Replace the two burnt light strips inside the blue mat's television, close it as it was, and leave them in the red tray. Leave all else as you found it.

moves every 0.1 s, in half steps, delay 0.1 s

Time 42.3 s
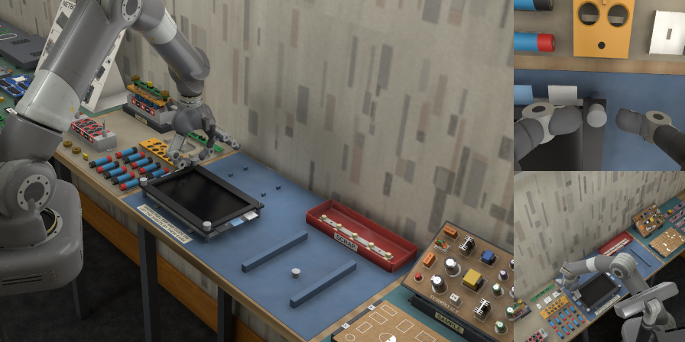C530 R463710631503600503574495567028t500472658i530624657m500524660r470625657e430580556

Rt500504500m500495500
Rm500495500
Rt500503500m500495500
Rt500499500m500495500
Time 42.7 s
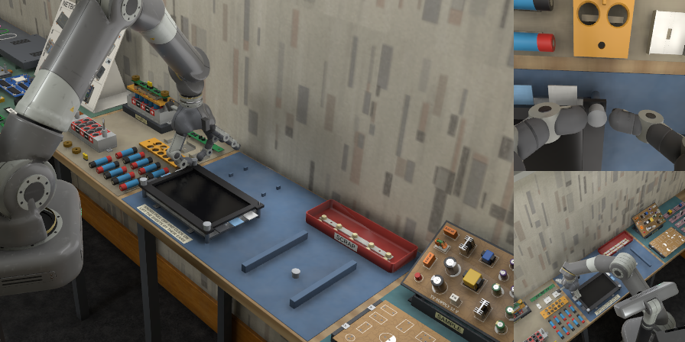C530 R463710631503600503574495567017t500477659i530624657m500518660r470625657e430580556

Rm500495500
Rt500503498m500495497r500499501
Rt500510495i500494505m500487492r500496504
Rt500516492i500493506m500479486r500493506
R500500498t500516491i500492506m500477485r500491507
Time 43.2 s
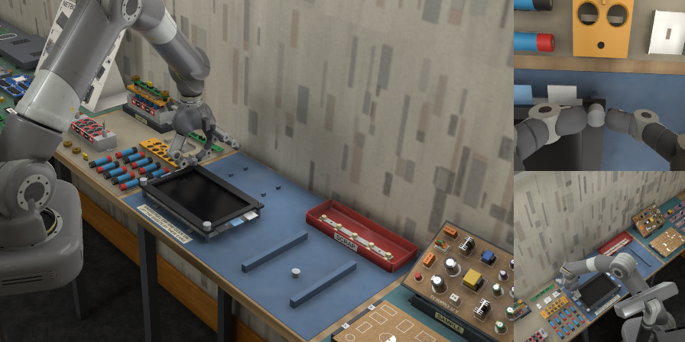C530 R463710631503600503574495567014t500477658i530623658m500515660r470624658e430580556

R500492498t500516491i500492506m500476485r500490508
R500480500t500516492i500492506r500493505
R500466500i500492505m500476485r500497502
R500458500i500492505m500475484r500498501
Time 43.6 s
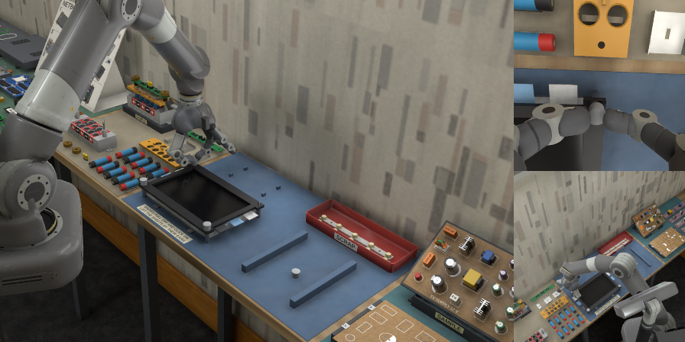C530 R463707631503600503574495567010t500480657i530612667m500514660r470610669e429578555

R500468500i500492505r500497502
Ri500492505r500496503
Ri500492505r500495503
R500500498i500492504r500498501
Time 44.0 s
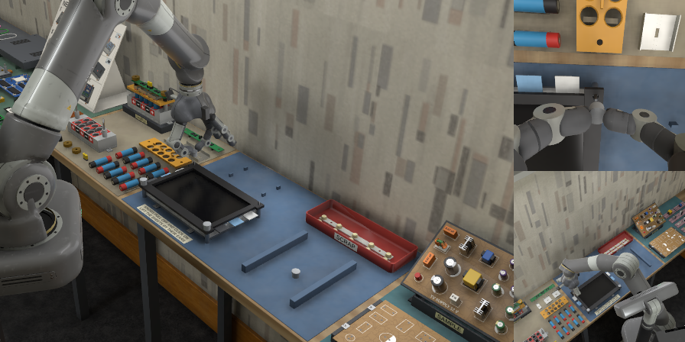C530 R463702631504600504574495567010t500480658i530604672m500514660r470607671e428577553

Rr500501499
R500498500t500512493m500480486r500499500
Rt500509496i500496501m500485491r500497502
R508498488t500506497i500497501m500488493r500496502
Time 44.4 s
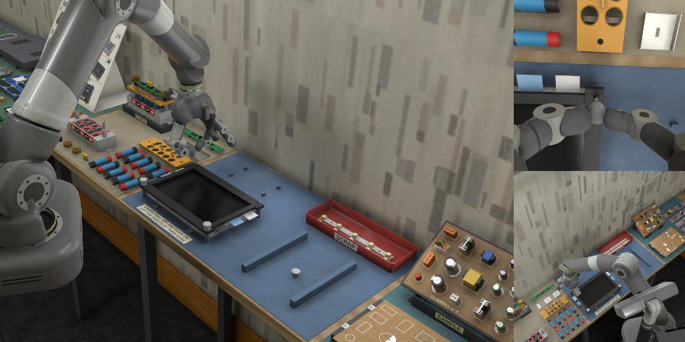C530 R463702630503600503574495567010t500480658i530596676m500513660r470605672e428577553

R522498464t500505497m500490494r500496502
R536498438t500504498m500492495r500499500
R545500420t500503498i500501500m500493496r500498501
R551500412m500494496r500497501
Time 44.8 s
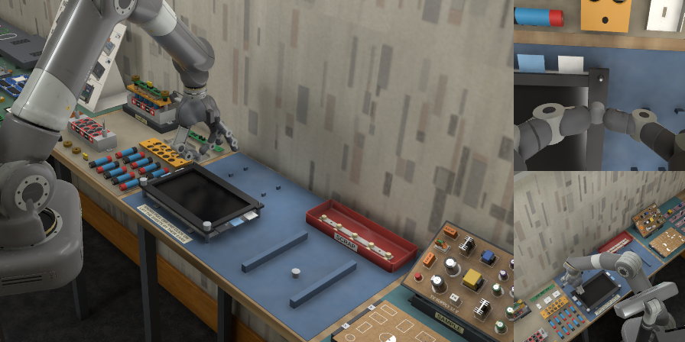C530 R468701621504600504574495567010t500480658i530593677m500513660r470601674e429573546

R553500408t500503499m500495497
R553500408t500503499i500501499
R553498408t500502499i500503499m500496498
R555498408i500504498r500502499
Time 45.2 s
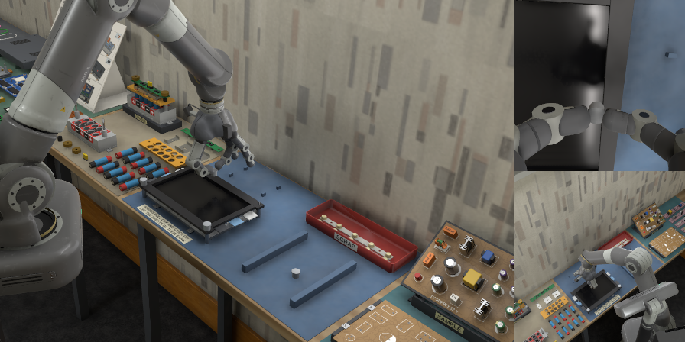C530 R479702603503600504574495567010t500479658i530595676m500513660r470597675e431570538

R555500408i500505498r500503498
R553502406i500504498r500504498
R553500408498500500500i500504498r500504498
R553498408i500503498m500497498
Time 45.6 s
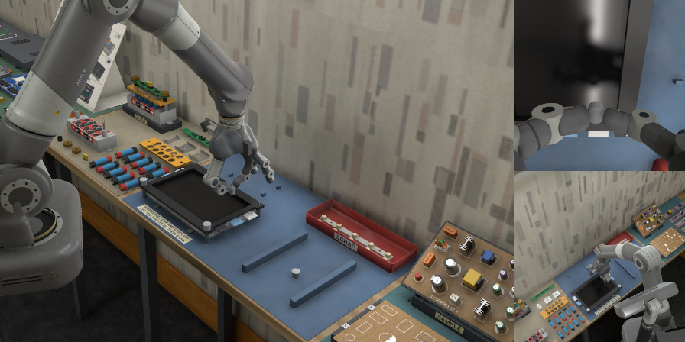C530 R491702582503600504574495567011t500479658i530600674m500513660r470600674e433568529

R553500408i500503498r500503499
R553500406498502500500r500502499
R555500406i500502499
R553500408
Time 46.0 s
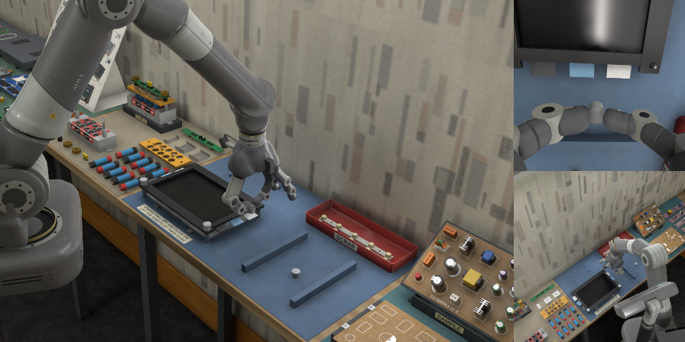C530 R505701559503600503574496567011t500479658i530603672m500513660r470604672e438568519

R553502408
R551510414
R546528424i500501500r500501499
R536548442
